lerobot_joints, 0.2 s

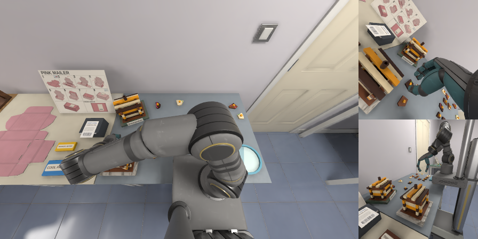R joints -54 19 41 102 -54 72 107, 173 417 255, 2 -2 -100, 99 13 2, 28, tips 13 19 105, 18 59 105, 3 59 105. Torso joints 586. Base. Head 0 58. Camera 8 160 744, 53 0 -85, 0 -100 0
{"j1.pos": -53.7, "j2.pos": 18.7, "j3.pos": 41.1, "j4.pos": 102.0, "j5.pos": -53.9, "j6.pos": 71.8, "j7.pos": 107.2, "grip.pos": 34, "thumb_x.pos": 12.6, "thumb_y.pos": 19.3, "thumb_z.pos": 104.5, "index_x.pos": 17.7, "index_y.pos": 59.4, "index_z.pos": 105.3, "middle_x.pos": 3.3, "middle_y.pos": 59.4, "middle_z.pos": 105.4, "t1.pos": 586.4, "forward.pos": 0.0, "left.pos": 0.0, "turn_left.pos": 0.0, "pan.pos": 0.0, "tilt.pos": 58.1}

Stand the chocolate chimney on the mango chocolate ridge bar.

{"done": true}
